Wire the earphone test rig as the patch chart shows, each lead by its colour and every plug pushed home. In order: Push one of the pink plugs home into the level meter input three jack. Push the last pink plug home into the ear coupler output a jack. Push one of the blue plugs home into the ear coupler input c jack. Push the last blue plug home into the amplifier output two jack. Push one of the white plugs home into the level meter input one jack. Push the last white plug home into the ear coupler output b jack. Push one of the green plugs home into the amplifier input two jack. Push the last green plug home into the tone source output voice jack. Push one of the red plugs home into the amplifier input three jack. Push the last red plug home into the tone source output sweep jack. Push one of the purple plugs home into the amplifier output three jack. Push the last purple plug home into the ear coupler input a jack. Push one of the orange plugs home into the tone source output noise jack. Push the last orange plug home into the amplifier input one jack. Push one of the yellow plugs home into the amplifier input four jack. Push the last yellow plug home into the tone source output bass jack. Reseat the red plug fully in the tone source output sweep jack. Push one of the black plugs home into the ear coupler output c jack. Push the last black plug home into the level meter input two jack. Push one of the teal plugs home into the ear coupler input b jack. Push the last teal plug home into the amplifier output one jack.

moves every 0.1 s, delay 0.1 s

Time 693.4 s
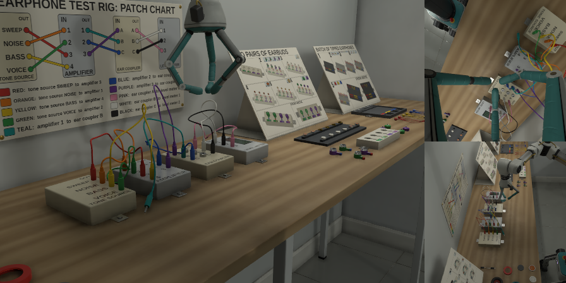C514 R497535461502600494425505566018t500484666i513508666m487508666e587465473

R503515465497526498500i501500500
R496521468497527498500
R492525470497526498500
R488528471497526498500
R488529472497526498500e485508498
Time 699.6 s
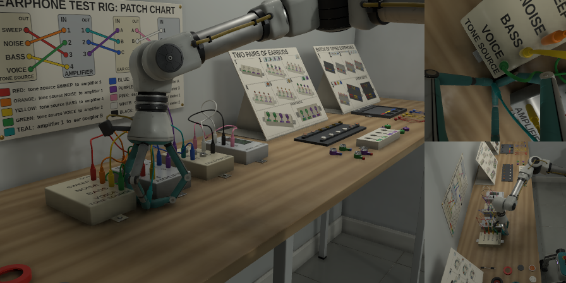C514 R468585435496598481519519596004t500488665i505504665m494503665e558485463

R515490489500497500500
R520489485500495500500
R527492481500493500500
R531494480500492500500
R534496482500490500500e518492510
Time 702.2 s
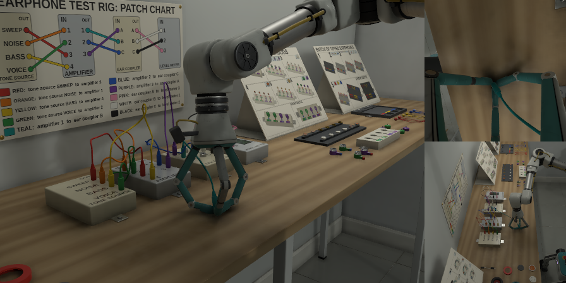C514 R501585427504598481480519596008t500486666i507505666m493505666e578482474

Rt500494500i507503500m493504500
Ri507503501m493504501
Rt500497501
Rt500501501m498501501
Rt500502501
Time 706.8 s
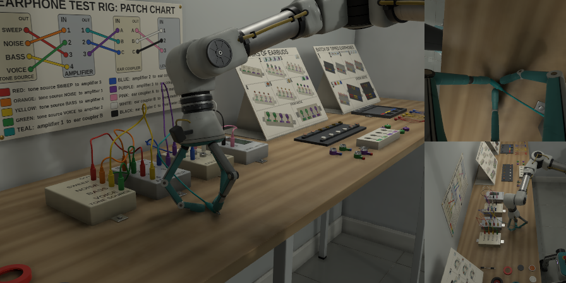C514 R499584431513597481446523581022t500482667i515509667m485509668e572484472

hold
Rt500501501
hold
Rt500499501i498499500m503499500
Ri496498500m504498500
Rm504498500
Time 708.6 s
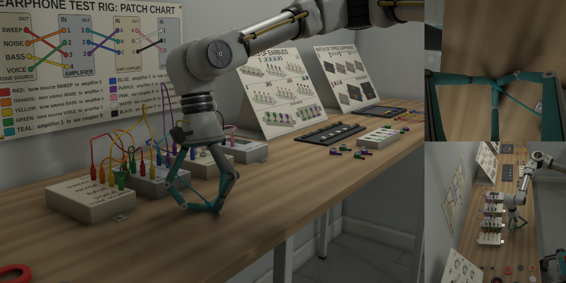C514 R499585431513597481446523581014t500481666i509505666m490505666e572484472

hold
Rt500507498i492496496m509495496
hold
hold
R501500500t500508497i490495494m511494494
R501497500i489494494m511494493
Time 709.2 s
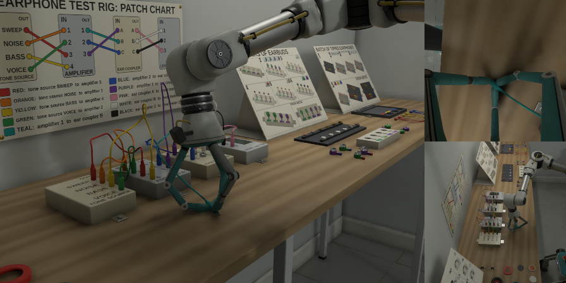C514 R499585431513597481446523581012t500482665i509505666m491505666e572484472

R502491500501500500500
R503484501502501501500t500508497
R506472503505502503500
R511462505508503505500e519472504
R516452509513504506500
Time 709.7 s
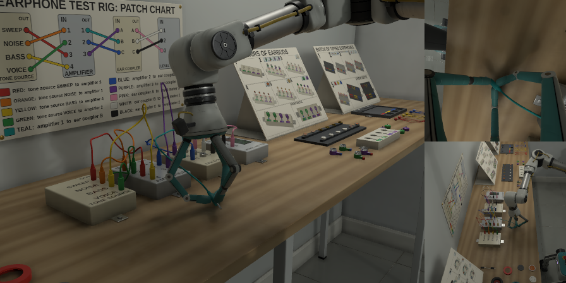C514 R500578433510598485446519582011t500484665i508504665m491504665e576480473

R521446512516505507500
R522442515519506508500
R520441518520507509500
R514442523521507510500e532462498
R506444527521507510500
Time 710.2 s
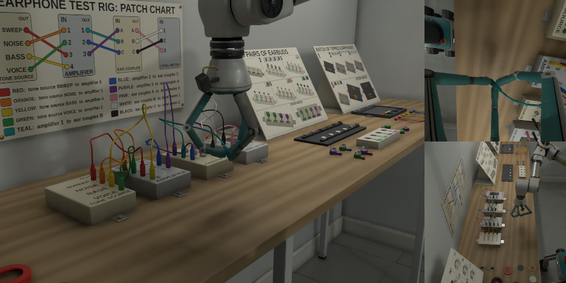C514 R506559440500600506452495587011t500484665i508504665m491504665e586467474

R498446531521507510500
R491448534520507509500t500509495m511495495
R483453535519507509500
R476458535518507509500e495482490
R467467534517506508500e485486489
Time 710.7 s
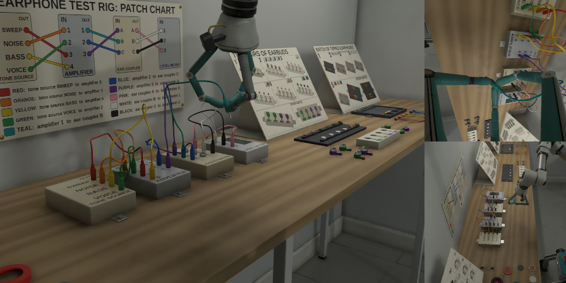C514 R504539455489594532463466586011t500484665i508504665m491504666e593455471

R459476533516505507500e476491488
R452485532514504506500e469499489
R448492531512504505500e464505489
R449499529510503505500e464509490
R452505526508502504500e466512491
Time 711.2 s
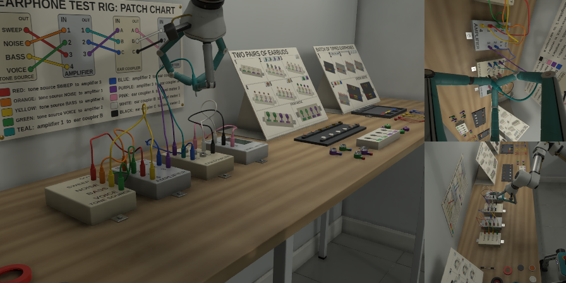C514 R486530469484585550472447580011t500484665i508504665m491504666e584451466

R459513523e470515493
R464519521
R468523519502500502500
R471524518
R474523516
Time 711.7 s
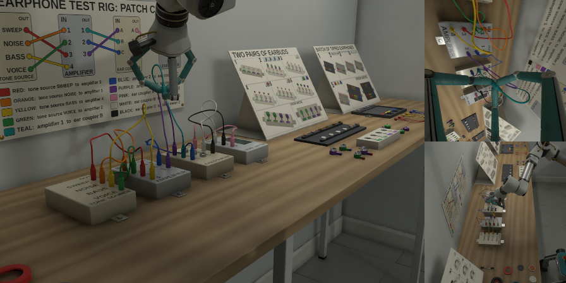C514 R471536479483582555475442578011t500484665i508504665m491504666e571457463

R478521515i490496495
R483516511
R488511507
R493506503
Rt500509496i489494494m513493493
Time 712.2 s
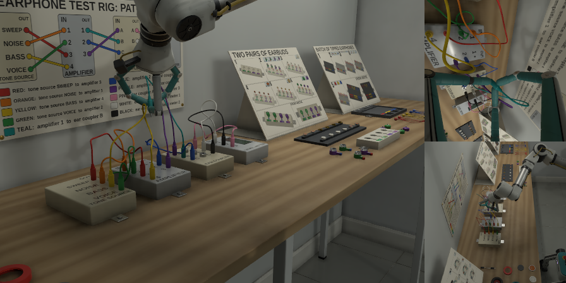C514 R463544484482581555475442578011t500484665i508505666m491505666e564464462

hold
hold
hold
R500502499
R500507498
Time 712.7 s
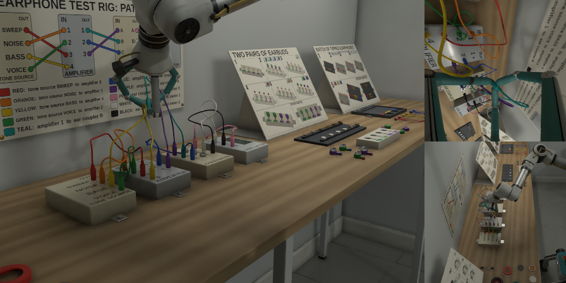C514 R462544485482581556475442577010t500484665i508504665m491504666e564465462

R500514498e496507500
R500520497e494510500
R499522496501500500500e494510499
R497522494
R495519492
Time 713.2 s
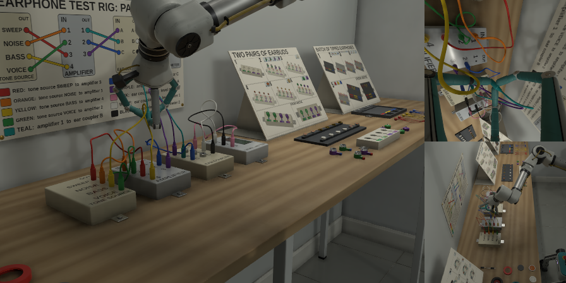C514 R462551484482581556475441577010t500484665i508504665m491504666e562467462

R494517491
R496517493
R498517496
R501517499
R503517502
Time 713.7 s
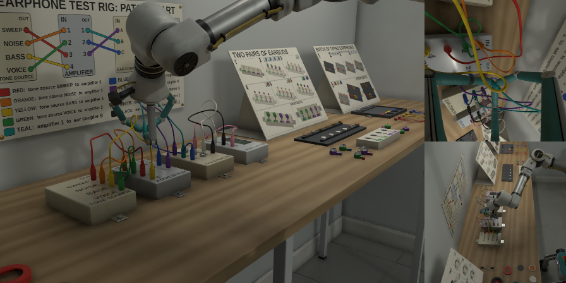C514 R460558482482581556475441577010t500484665i508504665m491504666e559471461

R505515504
R506515505
R505514504e502506503
R503513502
R501510500
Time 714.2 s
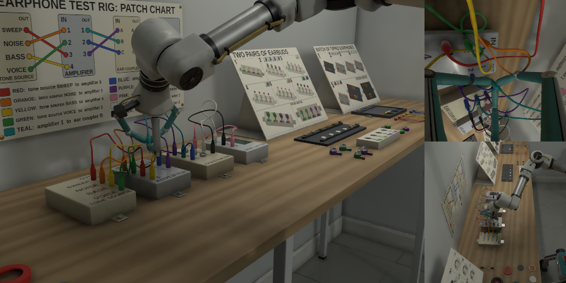C514 R462565484482581556475441577010t500484665i508504665m491504666e560475462

R500508499
R500505498
hold
hold
R500500499
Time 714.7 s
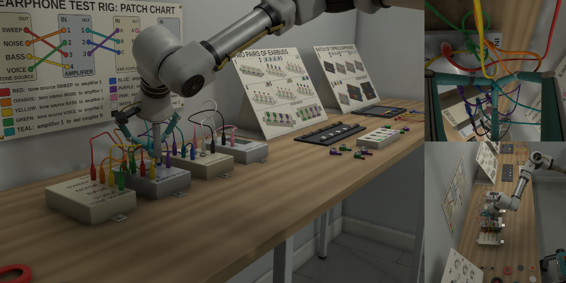C514 R462568484482581556475442577010t500484665i508504665m491504666e560476462

hold
R500499499501500500500
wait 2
R500500500
R499502501502500500500
R498504502
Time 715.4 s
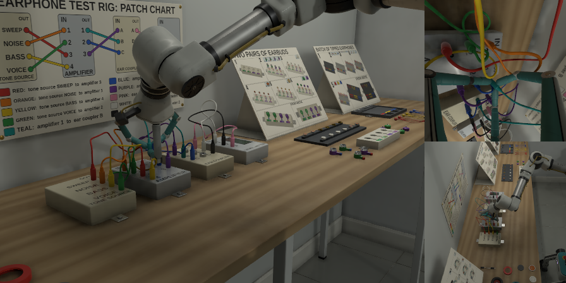C514 R462568485482581556475441577010t500484665i508504665m491504666e559476462

R498506503503500501500
R499507501
R500507499
R501505497
R502505495
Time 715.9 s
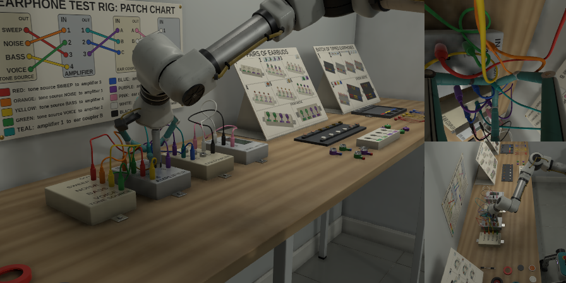C514 R461570485481579558475439576010t500484665i508504665m491504666e559478462

R502505495
R502506494
R502508495t500508496i488493494
R501509496
R501508498
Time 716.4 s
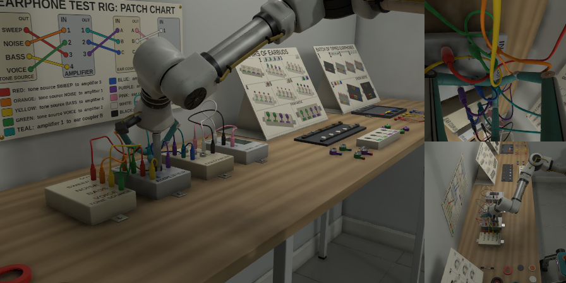C514 R462572484481580558475439576007t500487664i508504665m493505665e558479462

R501507499
R500505499
hold
hold
hold
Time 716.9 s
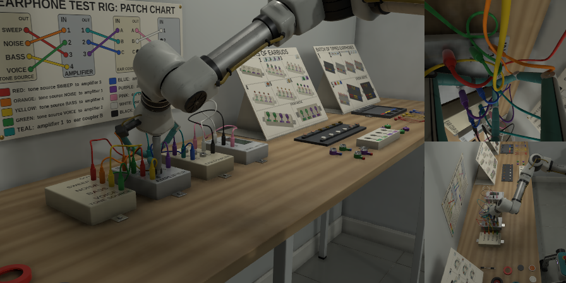C514 R462573484481579558475439576007t500488663i508504665m493505665e558480462

R501503499
R501502500
R500502501
R500502502
R500503502
R500505502
R500506502
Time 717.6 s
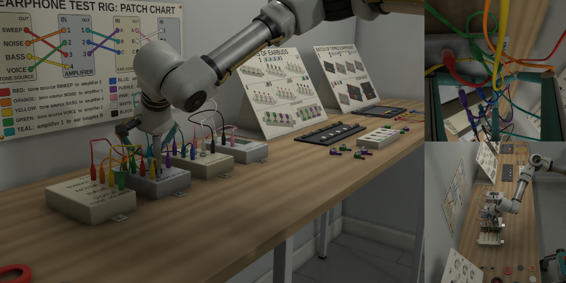C514 R462573484481580557475439576007t500487663i508504665m493505665e558480462

R500507502
hold
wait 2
R500505502
R500504502
R500503503
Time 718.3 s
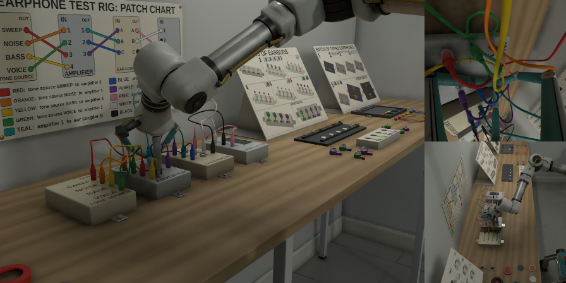C514 R462573484481580557475439576006t500488662i507504665m493505665e558480462

R499504504
R499505504
R499507505
R499508504
R499509504
Re497503498
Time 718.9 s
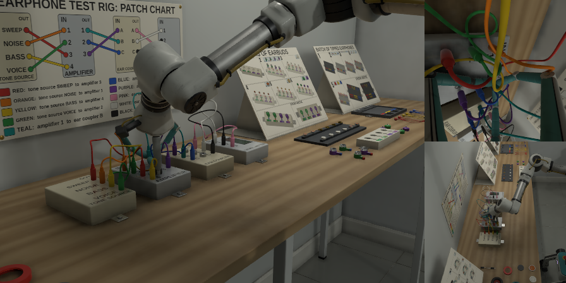C514 R461573484480579558475439575006t500488662i507504665m493505665e558481462

hold
hold
hold
hold
R499500500500500500500
hold
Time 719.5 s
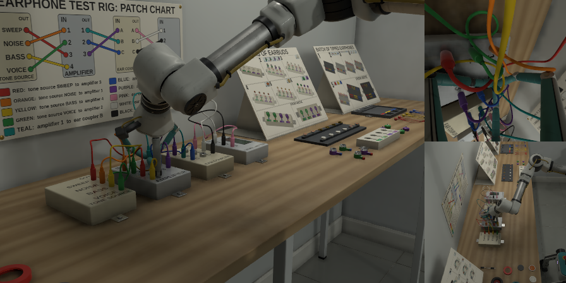C514 R461574484481579557475439575005t500489660i506504665m494506665e558480462

hold
hold
R500499499
R500499499500500500500
hold
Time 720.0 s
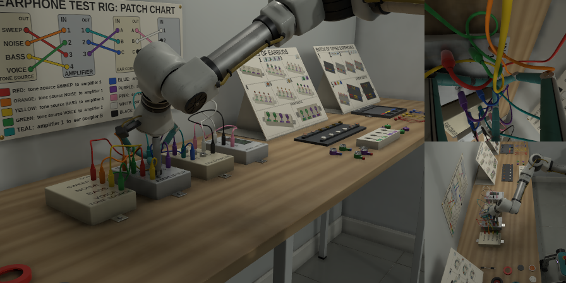C514 R461573484480580557475440576005t500488662i506504666m493505665e558480462

hold
hold
R500499499
hold
hold
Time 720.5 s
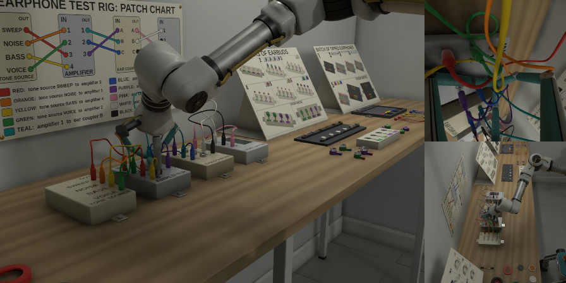C514 R461573484480580557475440576005t500488662i506504666m493505666e559479462

hold
R500501500m510493494
R499505503501501499500t500501501i497498497m504497497
R499507505t500495504i507504500m494503500
R499507505t500492505i511506501m490505501
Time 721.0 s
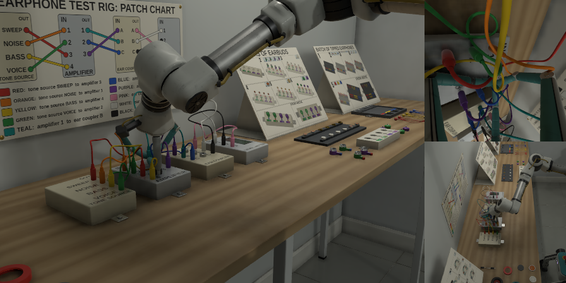C514 R461573484480580557475439576007t500488662i506504666m493505666e558479462

Rt500491506i512506502m489505502
Rt500490507i506503502m491504502
Rt500490508
Rt500489508m497501501
Rt500488509
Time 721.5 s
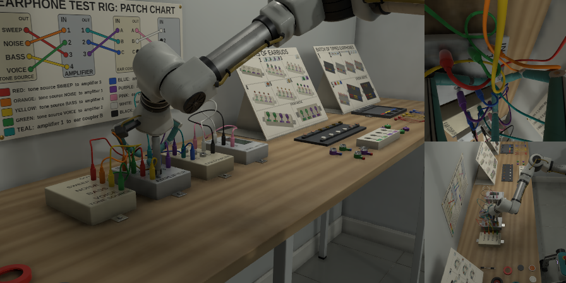C514 R461573484481580557475440576026t500485663i518510668m480511667e558480462

Rt500487509m500500501
R501506504t500486509
R501506504t500486509m501499500
R501505503500501499500m501499500
R501504501498501498500t500487508m502499500
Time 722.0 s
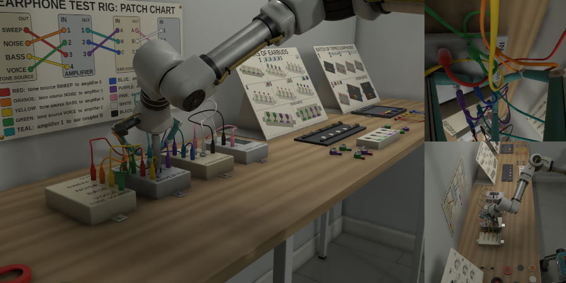C514 R461572485480580557475440576028t500482666i518510668m480511668e558480462

R502502500495501497500
R503500498492501496500
R504497496488501496500t500488506
R505494493486501495500
R504492491486500495500
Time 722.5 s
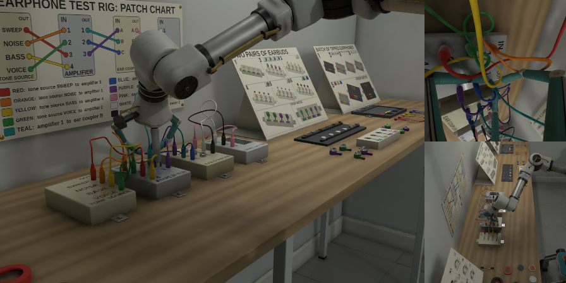C514 R462572484485586549473449582030t500477670i518510668m482510668e559479463

R503492491488500496500t500494502m500500499
R502493493491500497500t500498500
R501494495t500502498
Rt500504498
Rt500505497
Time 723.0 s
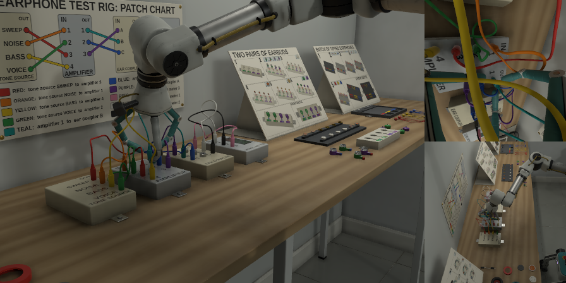C514 R463570481489592537471462588033t500472671i518510668m482510667e560478463

Rt500505497
Rt500504498
Rt500503499
Rt500502499
Rt500502499
R501499499
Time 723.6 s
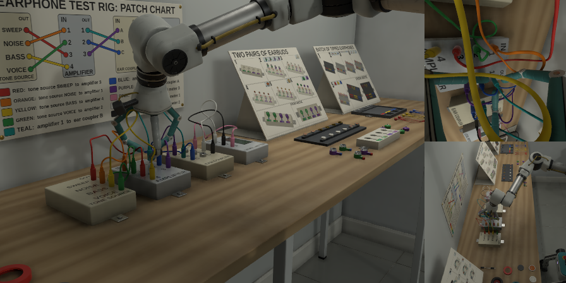C514 R463570481489592536471462588028t500479668i518510668m482510667e560478463

R501499500
hold
hold
Rt500499500
hold
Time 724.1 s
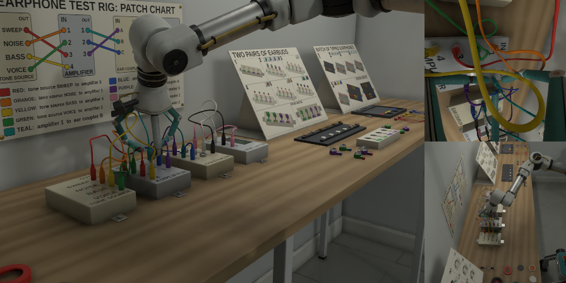C514 R463570481489592536471462588027t500481667i518510668m482510667e560478463

hold
Rt500502500i497498499m502499500
Rt500505500i495497499m504498500
Ri495497500
Rt500504500i496498500m504498500
